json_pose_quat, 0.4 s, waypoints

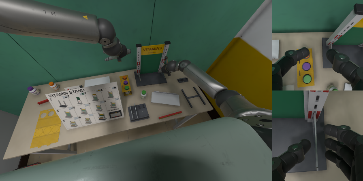R 688 -404 116, 58 -17 -80, -5 -98 18, 20, tips 0 -19 145, 23 18 146, 0 18 147, -23 18 146. L 664 -52 371, 68 -19 -70, -15 -98 12, 25, tips 0 22 145, 23 -102 129, 0 -20 147, -23 -102 129. Base. Camera 125 -18 785, 52 -12 -84, -23 -97 0
{"right": {"position": [0.688, -0.404, 0.116], "rotation": [0.093, 0.948, 0.004, 0.305], "gripper": 0.020, "thumb": [0.000, -0.019, 0.145], "index": [0.023, 0.018, 0.146], "middle": [0.000, 0.018, 0.147], "ring": [-0.023, 0.018, 0.146]}, "left": {"position": [0.664, -0.052, 0.371], "rotation": [0.085, 0.922, -0.048, 0.375], "gripper": 0.025, "thumb": [0.000, 0.022, 0.145], "index": [0.023, -0.102, 0.129], "middle": [0.000, -0.020, 0.147], "ring": [-0.023, -0.102, 0.129]}, "base": [0.000, 0.000, 0.000]}

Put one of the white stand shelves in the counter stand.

{"right": {"position": [0.654, -0.400, 0.119], "rotation": [0.043, 0.919, 0.218, 0.325], "thumb": [0.000, -0.020, 0.145]}, "left": {"position": [0.664, -0.052, 0.372], "rotation": [0.084, 0.922, -0.048, 0.374], "thumb": [0.000, 0.023, 0.145], "index": [0.023, -0.103, 0.129]}}
